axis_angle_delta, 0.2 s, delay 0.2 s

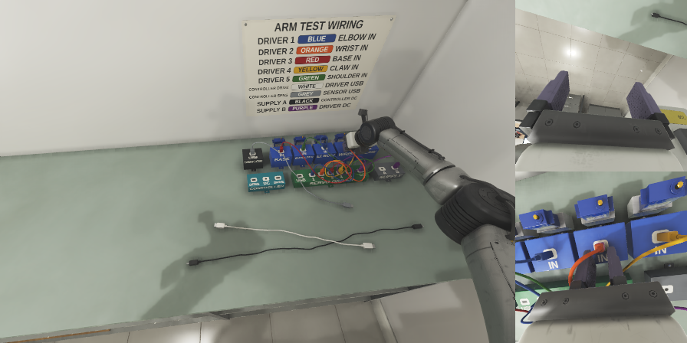R 733 -469 904, 47 -3 -88, -7 -100 0, 22. L 311 366 1218, 0 0 -100, 0 -100 0, 94. Base. Head -10 52. Camera 234 -13 1472, 61 -11 -79, -17 -98 0

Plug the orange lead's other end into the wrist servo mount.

right position: -0.6 0.0 1.1; rotation: -0.25 0.82 0.51 0.6
left position: 0.0 0.0 -0.1
base: 0.0 0.0 0.0
head: 0.1 0.0
